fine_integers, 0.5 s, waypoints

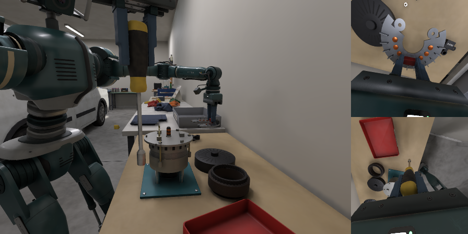R 470 -261 365, -1 2 -100, -70 -72 -1, 29. L 567 305 162, 0 0 -100, -45 89 0, 29. Base. Camera 595 -518 327, -24 95 -19, 97 24 0
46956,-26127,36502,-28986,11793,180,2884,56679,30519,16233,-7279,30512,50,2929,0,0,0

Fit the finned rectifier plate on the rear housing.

46936,-26128,36546,-28982,11790,172,0,53452,16063,22820,-6432,30697,24,0,-1,1,0
